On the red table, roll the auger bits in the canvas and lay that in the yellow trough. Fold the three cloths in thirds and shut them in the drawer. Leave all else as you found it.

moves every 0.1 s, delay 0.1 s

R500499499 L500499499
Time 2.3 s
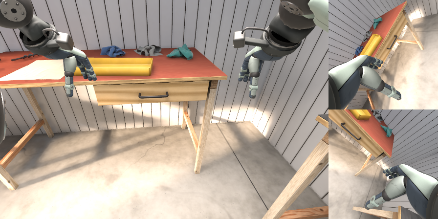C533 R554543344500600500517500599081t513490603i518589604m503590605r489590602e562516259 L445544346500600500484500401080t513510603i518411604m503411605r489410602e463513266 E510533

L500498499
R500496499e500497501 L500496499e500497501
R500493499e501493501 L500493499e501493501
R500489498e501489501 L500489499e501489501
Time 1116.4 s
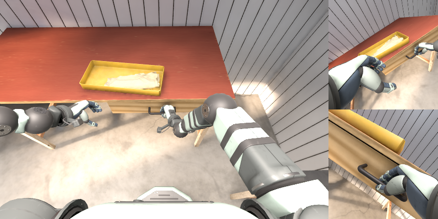C558 R499688363461584537496458591003t512531605i517547606m503547606r490547603e538593307 L435633324537593501501501400050t513492605i518430605m503429605r489429602e373571247 E500558

R500492510
hold
R500492510
R499492511t505521492
R501500500500500500500
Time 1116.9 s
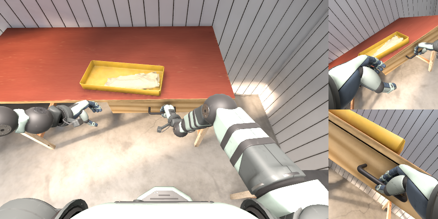C558 R499688364461584537496458591004t513530605i517547606m503547605r490547603e538593307 L435633324537593501501501400050t513492605i518430605m503429605r489429602e373570248 E500558

hold
hold
hold
Rt502513495
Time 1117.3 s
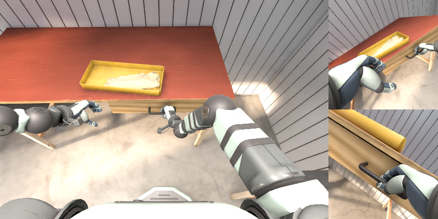C558 R499689362461585537496459591000t515537603i517548606m503547605r490547603e538594307 L435633324537593501501500400050t513492605i518430605m503429605r489429602e374570247 E500558

Rt502512496
Rt502511496
R500495505t502510496
R500495506t501510496
R500495506t501509497
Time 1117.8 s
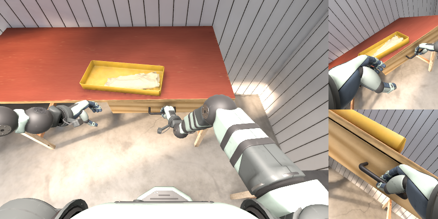C558 R499689362461585537496459591000t514536603i517548606m503547605r490547603e538594307 L435633324537593501501501400050t513492605i518430605m503429605r489429602e374570248 E500558

R500495507t501509497
R500495507t501508497
R500495508t501508497
Rt500509497
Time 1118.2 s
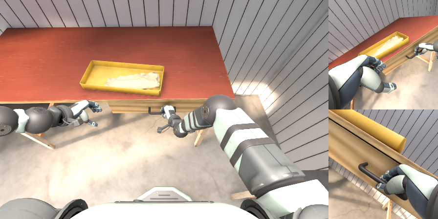C558 R499689363461585536496459591001t514534604i517547606m503547605r490547603e538594307 L435633324537593501501501400050t513492605i518430605m503429605r489429602e374570248 E500558

R500496508
R501496508t500510496
R501496509
R501495509m500502500
